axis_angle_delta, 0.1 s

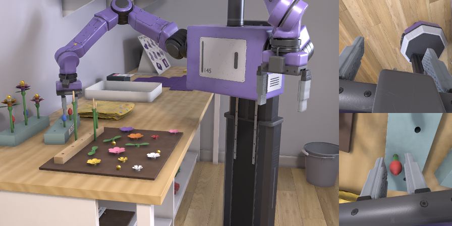R 448 -489 74, -1 -2 -100, 87 -50 0, 30. L 455 402 254, 0 0 -100, 0 -100 0, 94. Base. Camera 1353 845 484, -72 -64 -26, -67 74 0

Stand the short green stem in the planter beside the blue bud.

right position: 0.0 0.0 0.8
left position: 0.0 0.0 0.0
base: 0.0 0.0 0.0
